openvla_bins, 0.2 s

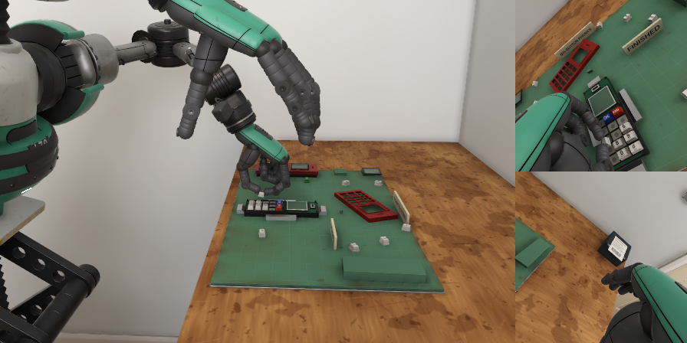R -12 -43 490, 0 95 31, 100 2 -6, 96, tips 15 -12 123, 21 106 124, 4 106 125, -13 107 122, -28 104 102. L 9 45 945, -13 94 31, -99 -13 -1, 0, tips 18 -35 106, 19 -55 108, 7 -44 66, -10 -41 59, -22 -40 54. Base. Camera 365, 0 -95 -31

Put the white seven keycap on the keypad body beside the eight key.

128 128 128 128 128 128 255 128 128 128 128 128 128 128 128 128 128 128 128 128 128 128 126 128 130 128 127 129 0 128 128 128 128 128 128 128 128 128 128 128 128 128 128 128 128 128 128
